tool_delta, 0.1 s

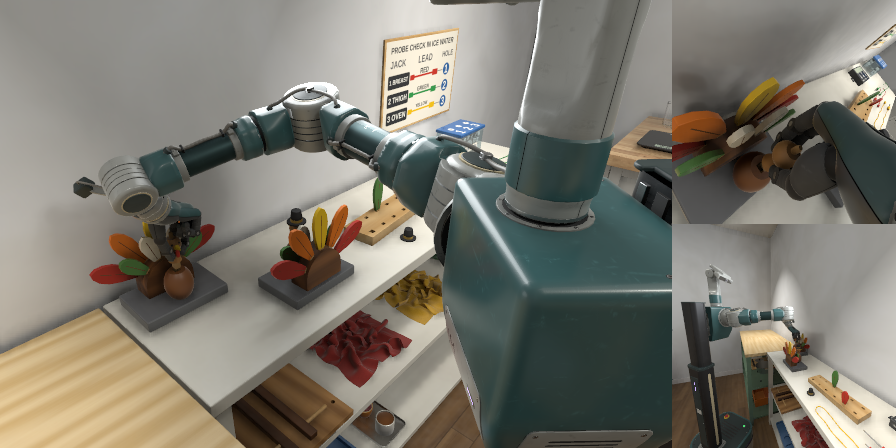R -309 486 780, -1 100 6, 23 -6 97, 10, tips 15 31 124, 24 58 125, 6 55 125, -10 43 56, -22 42 51. Base. Camera 619, 0 48 88, 100 0 0

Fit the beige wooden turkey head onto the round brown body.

R500499500500500500490t501515495i498491497m500493497r500500500l501500500 B500500500
